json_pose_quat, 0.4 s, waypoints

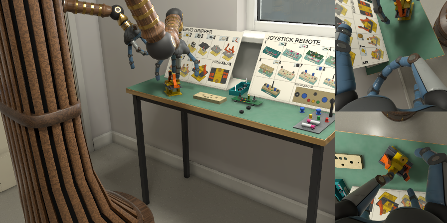R 609 19 90, 0 0 -100, 55 83 0, 75, tips 0 0 178, 95 0 179, 0 95 179, -94 0 179. L 656 286 148, 26 -56 -79, -91 -42 0, 0, tips 0 8 162, 131 0 169, 0 -8 162, -131 0 169. Base. Camera -637 -1315 629, 61 70 -37, 74 -67 -6
{"right": {"position": [0.609, 0.019, 0.090], "rotation": [0.000, 0.289, 0.957, 0.001], "gripper": 0.075, "thumb": [0.000, 0.000, 0.178], "index": [0.095, 0.000, 0.179], "middle": [0.000, 0.095, 0.179], "ring": [-0.094, 0.000, 0.179]}, "left": {"position": [0.656, 0.286, 0.148], "rotation": [0.175, 0.798, -0.507, 0.275], "gripper": 0.000, "thumb": [0.000, 0.008, 0.162], "index": [0.131, 0.000, 0.169], "middle": [0.000, -0.008, 0.162], "ring": [-0.131, 0.000, 0.169]}, "base": [0.000, 0.000, 0.000]}

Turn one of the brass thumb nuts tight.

{"right": {"position": [0.610, 0.020, 0.089], "rotation": [0.000, 0.101, 0.995, 0.000], "thumb": [0.000, 0.000, 0.179], "index": [0.095, 0.001, 0.179], "middle": [0.000, 0.094, 0.179], "ring": [-0.095, 0.000, 0.178]}, "left": {"position": [0.657, 0.286, 0.147], "thumb": [0.000, 0.007, 0.161], "index": [0.131, 0.000, 0.168], "middle": [0.000, -0.006, 0.161]}}
